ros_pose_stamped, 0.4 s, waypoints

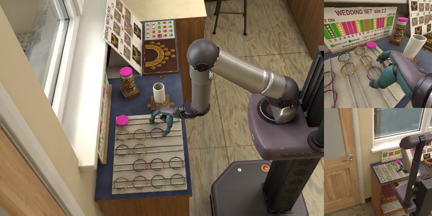R 519 -82 50, 48 31 -82, 63 -78 7, 69, tips 15 5 124, 24 88 125, 6 89 125, -10 40 66, -21 39 59. Base. Camera 451 798 1297, 3 -62 -78, -100 3 -6
pose: {position: {x: 0.5191, y: -0.0822, z: 0.0497}, orientation: {x: -0.895, y: -0.327, z: -0.294, w: 0.068}}
gripper: {position: 0.0690}
thumb: {thumb_x: 0.0151, thumb_y: 0.0046, thumb_z: 0.1244}
index: {index_x: 0.0235, index_y: 0.0881, index_z: 0.1249}
middle: {middle_x: 0.0064, middle_y: 0.0891, middle_z: 0.1250}
ring: {ring_x: -0.0096, ring_y: 0.0403, ring_z: 0.0658}
little: {little_x: -0.0211, little_y: 0.0393, little_z: 0.0594}
base: {forward: 0.0000, left: 0.0000, turn_left: 0.000}

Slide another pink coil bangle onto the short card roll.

pose: {position: {x: 0.5276, y: -0.0764, z: 0.0353}, orientation: {x: -0.898, y: -0.320, z: -0.295, w: 0.066}}
gripper: {position: 0.0686}
thumb: {thumb_x: 0.0151, thumb_y: 0.0045, thumb_z: 0.1244}
index: {index_x: 0.0235, index_y: 0.0883, index_z: 0.1249}
middle: {middle_x: 0.0063, middle_y: 0.0889, middle_z: 0.1248}
ring: {ring_x: -0.0096, ring_y: 0.0404, ring_z: 0.0653}
little: {little_x: -0.0209, little_y: 0.0392, little_z: 0.0594}
base: {forward: -0.0003, left: -0.0003, turn_left: 0.000}
